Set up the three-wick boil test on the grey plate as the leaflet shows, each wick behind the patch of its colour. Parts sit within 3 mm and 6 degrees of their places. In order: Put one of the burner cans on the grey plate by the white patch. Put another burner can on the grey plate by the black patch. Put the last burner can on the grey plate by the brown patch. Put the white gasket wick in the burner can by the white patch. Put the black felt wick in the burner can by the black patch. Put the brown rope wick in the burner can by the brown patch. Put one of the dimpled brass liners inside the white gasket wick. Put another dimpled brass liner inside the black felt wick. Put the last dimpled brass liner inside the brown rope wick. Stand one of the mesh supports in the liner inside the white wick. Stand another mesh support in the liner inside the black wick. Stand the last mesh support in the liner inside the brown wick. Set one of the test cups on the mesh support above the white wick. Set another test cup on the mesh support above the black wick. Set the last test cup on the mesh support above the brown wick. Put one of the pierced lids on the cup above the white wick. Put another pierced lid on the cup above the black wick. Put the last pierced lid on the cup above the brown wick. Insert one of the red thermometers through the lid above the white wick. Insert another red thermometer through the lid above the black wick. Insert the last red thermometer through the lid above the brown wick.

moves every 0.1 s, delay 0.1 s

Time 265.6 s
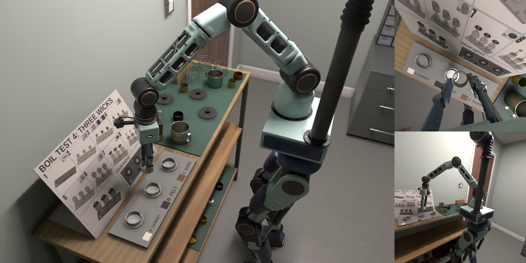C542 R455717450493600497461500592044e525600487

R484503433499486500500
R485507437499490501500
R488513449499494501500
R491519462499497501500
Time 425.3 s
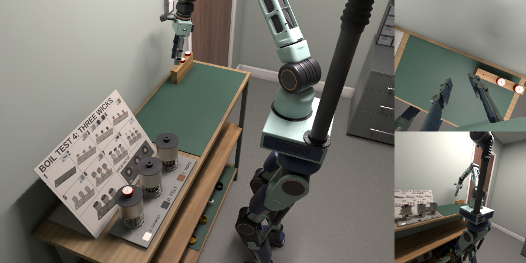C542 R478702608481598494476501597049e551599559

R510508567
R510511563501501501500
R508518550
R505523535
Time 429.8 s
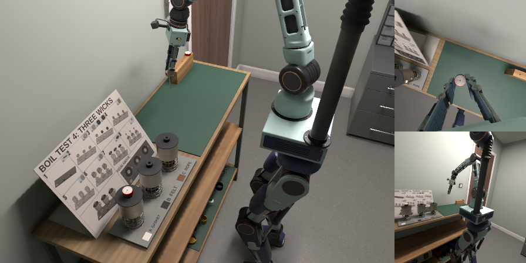C542 R472684541480598496478499598030e562578522

R492492435
R493492435
R492492434
R493492435
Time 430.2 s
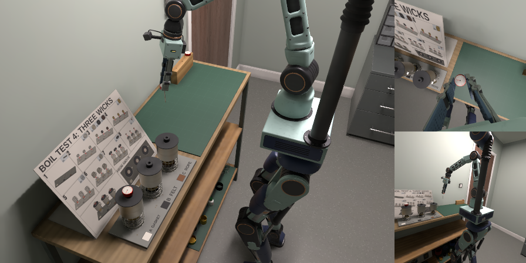C542 R469681513480598496478500598030e563577515

R493492435
R493492435500499499500
R492492434
R492492435
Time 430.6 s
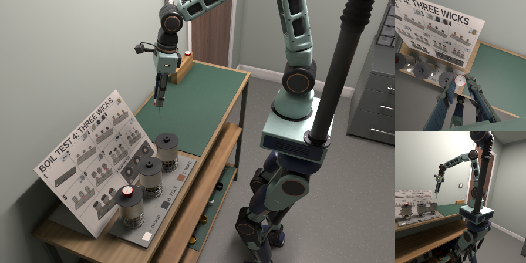C542 R465677484481598496477499597030e558578510

R493493435
R493496437
R493500441
R495508453
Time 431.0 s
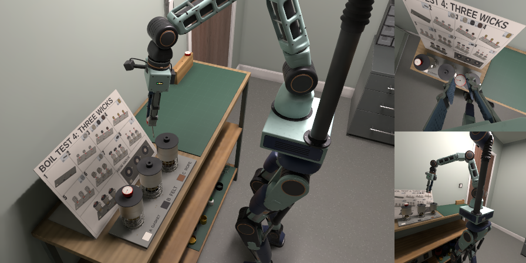C542 R463675460481598496477499597030e548583503

R496515467
R498517483
R499515495
R500509501
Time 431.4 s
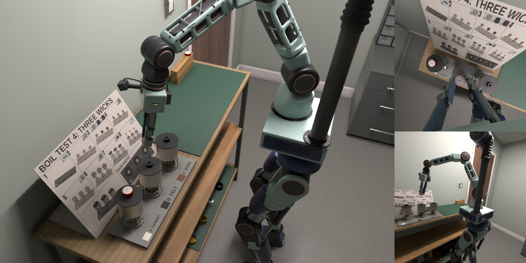C542 R461681447481598496477500597030e542586499

hold
hold
hold
R500501500
R499503500
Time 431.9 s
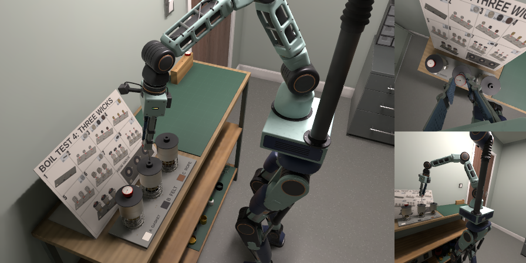C542 R461683448481598495477500597030e542586499

R499505499
R499505499
R499505500
R500505500
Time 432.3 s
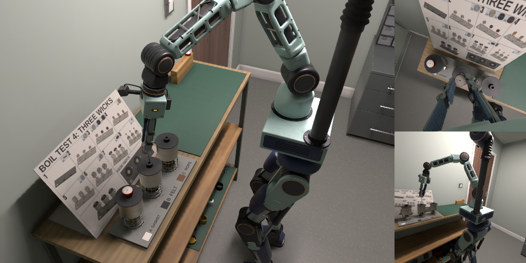C542 R461685448481598495477500597030e541586499

R500506500
R500505500
R500504500
hold
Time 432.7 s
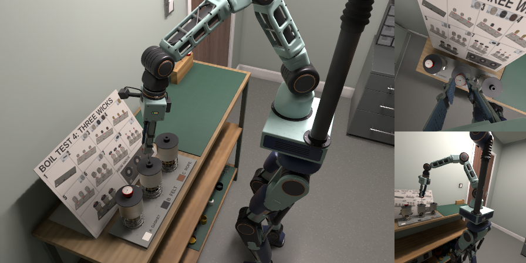C542 R461687448481598495477500597030e541587498

hold
hold
R500508500
R500518500e492504501
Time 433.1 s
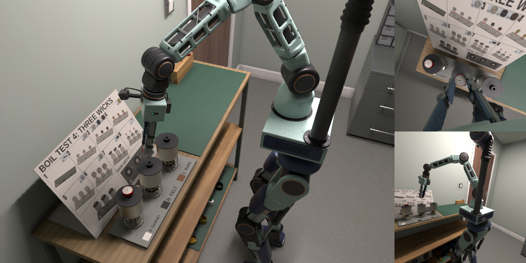C542 R461687448481598495477500597030e540587498

R500528500e489507500
R500531500e488508498
R500526500
R500517500
